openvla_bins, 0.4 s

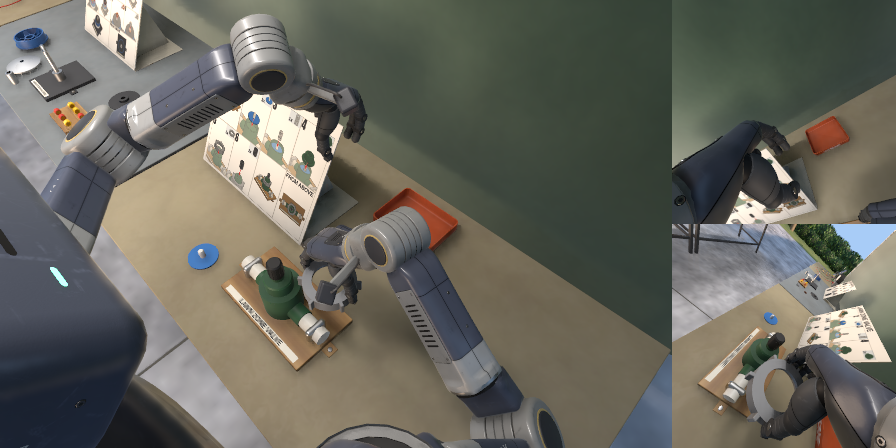R -10 97 762, 4 62 78, -73 -52 44, 89, tips 15 -5 124, 21 99 125, 4 98 125, -13 92 122, -28 92 108. L 7 -131 718, 4 62 78, -62 63 -46, 46, tips 15 -17 124, 24 -77 125, 7 -78 125, -10 -40 67, -21 -39 60. Base. Camera 831, -4 -62 -78

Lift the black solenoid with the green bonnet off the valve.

190 160 120 129 141 144 197 128 128 128 128 128 128 128 128 128 128 128 128 128 128 128 82 176 146 130 159 168 123 128 128 128 128 128 128 128 128 128 128 128 128 128 128 128 128 128 128
